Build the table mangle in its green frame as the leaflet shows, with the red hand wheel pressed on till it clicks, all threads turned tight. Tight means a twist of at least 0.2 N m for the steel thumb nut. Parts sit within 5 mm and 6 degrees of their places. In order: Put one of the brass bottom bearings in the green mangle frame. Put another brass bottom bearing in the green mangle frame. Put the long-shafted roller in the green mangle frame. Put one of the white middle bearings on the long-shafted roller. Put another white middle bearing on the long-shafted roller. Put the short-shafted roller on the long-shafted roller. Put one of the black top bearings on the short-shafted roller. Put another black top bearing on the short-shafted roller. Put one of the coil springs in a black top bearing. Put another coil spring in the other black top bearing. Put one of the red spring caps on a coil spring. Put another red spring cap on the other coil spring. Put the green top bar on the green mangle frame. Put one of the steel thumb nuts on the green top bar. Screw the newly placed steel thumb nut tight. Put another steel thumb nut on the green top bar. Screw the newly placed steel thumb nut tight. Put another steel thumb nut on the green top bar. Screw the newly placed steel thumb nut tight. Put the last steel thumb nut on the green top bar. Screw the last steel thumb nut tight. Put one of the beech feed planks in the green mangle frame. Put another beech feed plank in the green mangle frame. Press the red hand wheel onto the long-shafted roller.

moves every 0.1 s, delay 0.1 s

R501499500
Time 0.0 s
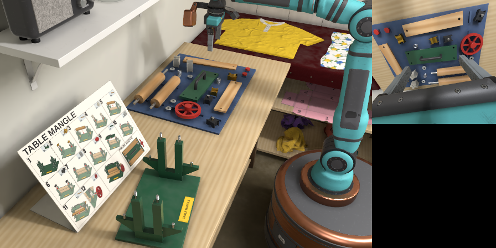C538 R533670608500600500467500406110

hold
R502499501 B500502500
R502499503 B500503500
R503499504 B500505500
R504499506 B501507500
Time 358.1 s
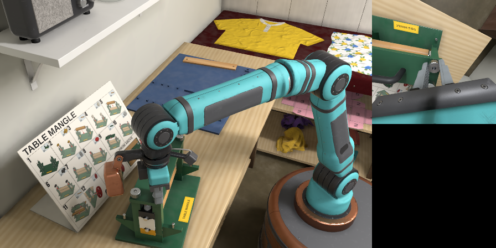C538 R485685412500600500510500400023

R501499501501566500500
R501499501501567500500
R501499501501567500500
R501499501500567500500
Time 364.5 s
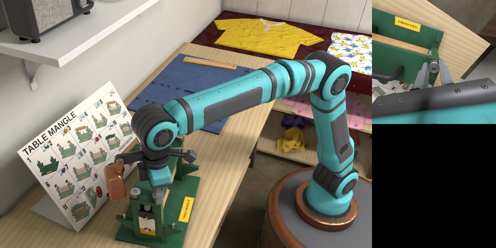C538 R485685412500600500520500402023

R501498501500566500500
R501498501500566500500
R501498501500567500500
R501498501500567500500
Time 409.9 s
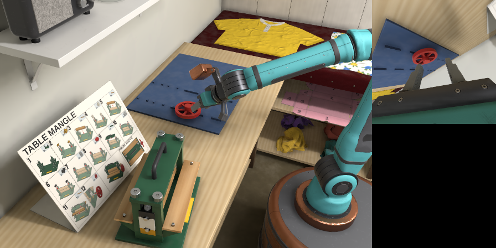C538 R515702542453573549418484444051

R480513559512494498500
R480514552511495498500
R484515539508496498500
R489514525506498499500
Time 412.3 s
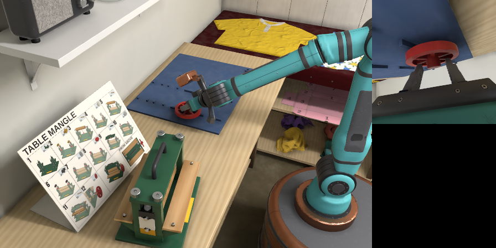C538 R505722569450565558424500435051

R501499500500500500466
hold
hold
hold
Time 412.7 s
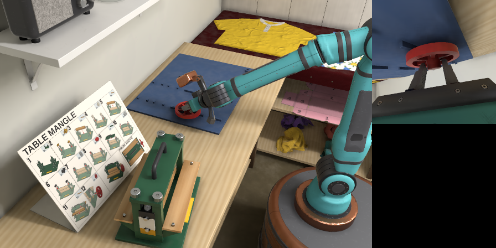C538 R505722569450565558424500435029

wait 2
R501488500
R501479499
R500472493495501501500
R499475486490502501500
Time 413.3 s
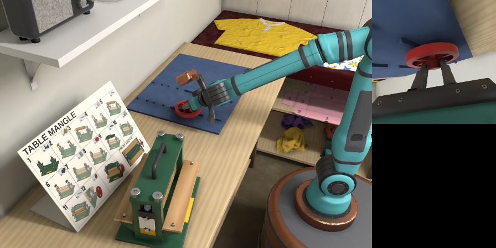C538 R505718569450565558424500435029

R497480477484504501500
R496486471481505500500
R496491467479505500500
R496495467478506500500
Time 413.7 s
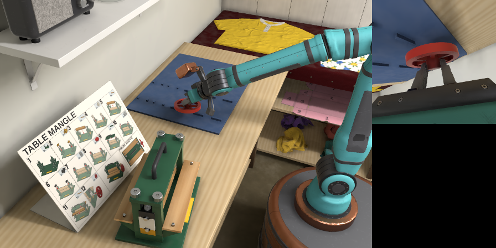C538 R504712563452573549422489439029

R496497468478506499500
R496498469478507499500
R497499470478507498500
R497499471478507498500
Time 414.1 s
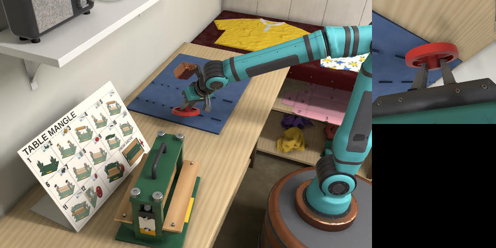C538 R503711551456584531417475450029

R498500472479507497500
R497500473479507496500
R497501473479508496500
R497501473479508495500
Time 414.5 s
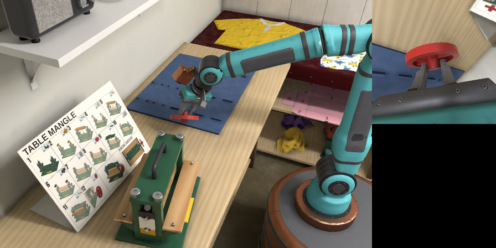C538 R502712541461591512412467465029

R498500473479508495500
R498500472479508494500
R498501472479508494500
R497501472480508493500
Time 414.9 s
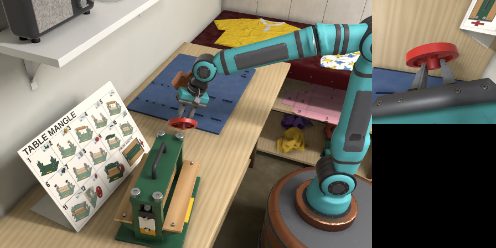C538 R500712531467594491408466483029

R498501472480508493500
R498502472480508492500
R498502471480507491500
R497502471480507491500
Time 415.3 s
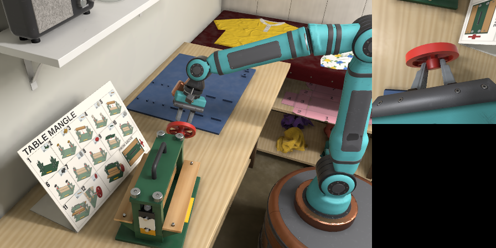C538 R499713519474591469404473502029

R497502469481507490500
R497503468481507490500
R497504467482507490500
R497505469483506490500
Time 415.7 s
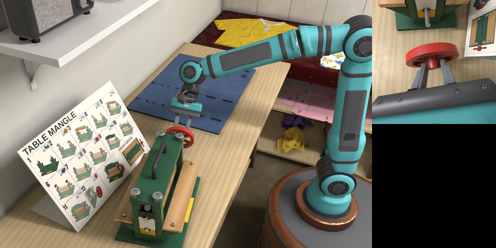C538 R498714510480586452402485513029

R497506474486505492500
R498505481490503494500
R499503489
hold
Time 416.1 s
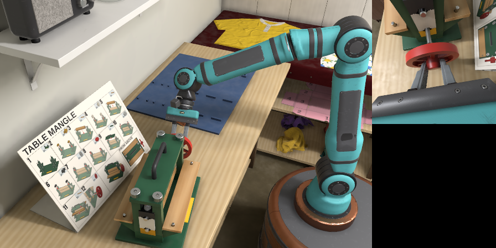C538 R496716500485578439402498521029

hold
R502498501
hold
R501498501499500500500
hold
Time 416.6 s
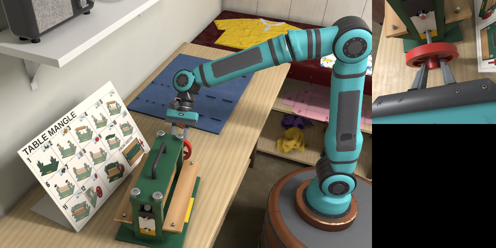C538 R496717498486577438402499522029

R500498499
R500498495499501500500
R500498493
R500499492
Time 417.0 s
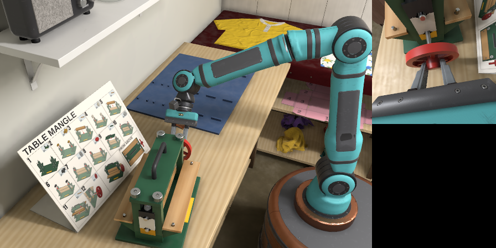C538 R496717498486576437402500522029

R500498493
R500498494
R499498493
R498498490
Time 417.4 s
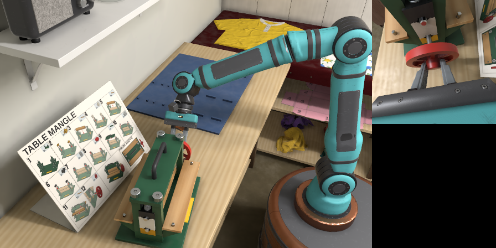C538 R495717495486576437403500522029

R498498488
R498498489
R499498491
R499499493
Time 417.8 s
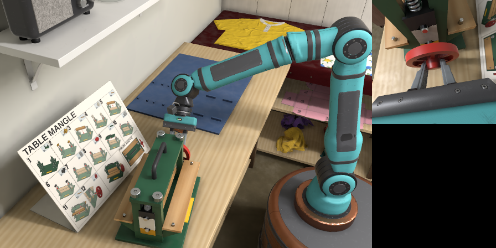C538 R494717491486576437403500522029

R500499494
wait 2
R501499501
R502498504
R502498506
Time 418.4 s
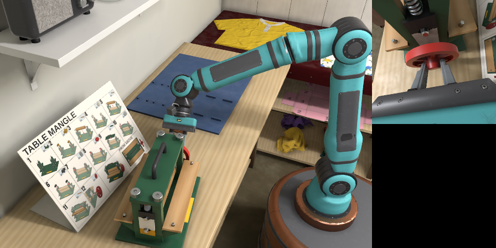C538 R494717490486576437402500522029

R503498507
R502498506
hold
hold
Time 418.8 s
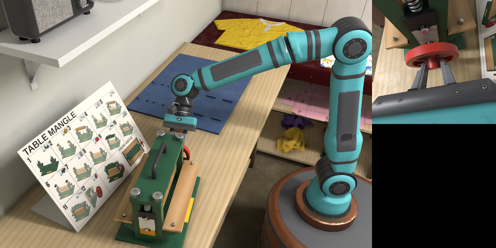C538 R495717491486576437403500522029

R501498499
R500498497
R500498497
R500499497500500500517
hold
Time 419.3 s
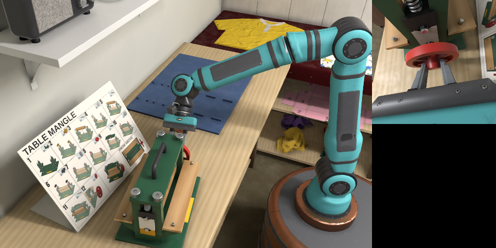C538 R494717491486576437402500522029

hold
hold
R501497502
R503491507
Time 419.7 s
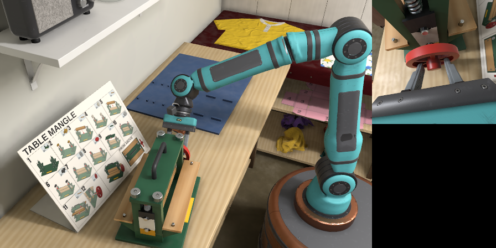C538 R494717490486576437402500522046

R504482514
R506473520
R507466523
R506457524
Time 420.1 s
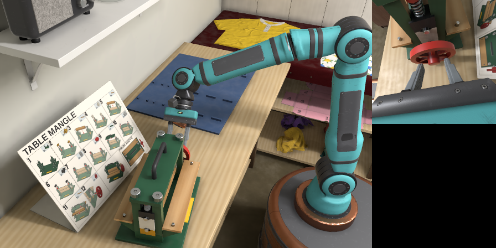C538 R495711495486576437403500522046

R506449522
R506444520
R506445519
R504455516
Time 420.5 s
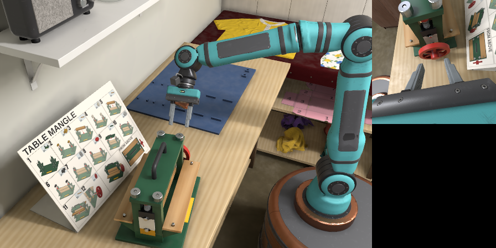C538 R497693503485576437403500522046

R503467511
R502482506
hold
hold
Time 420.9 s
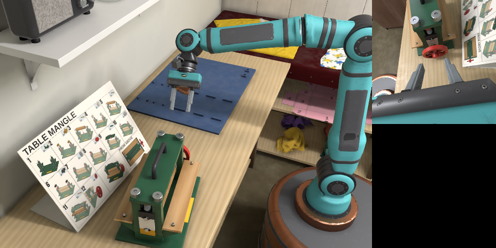C538 R498683507486576437403500522046

hold
hold
hold
hold
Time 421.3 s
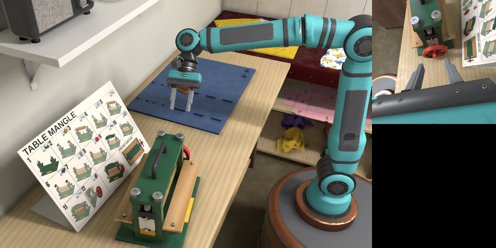C538 R498683507486576437403500522046

hold
hold
hold
hold
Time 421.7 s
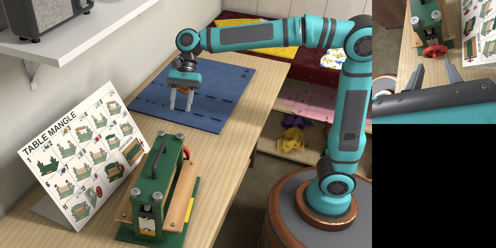C538 R498683507486576437403500522046

done
